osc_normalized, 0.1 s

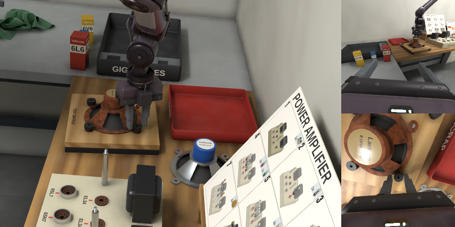R 436 -289 61, 0 0 -100, 92 -39 0, 30. L 408 350 162, 38 -91 -15, -93 -37 -8, 110. Base. Camera -425 -1094 840, 66 53 -53, 67 -73 10

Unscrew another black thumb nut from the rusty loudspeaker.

[0.004, 0.001, 0.001, 0.000, 0.001, -0.349, 0.45, 0.000, 0.000, 0.000, 0.000, 0.000, 0.000, -1.00, 0.000, 0.000, 0.000]
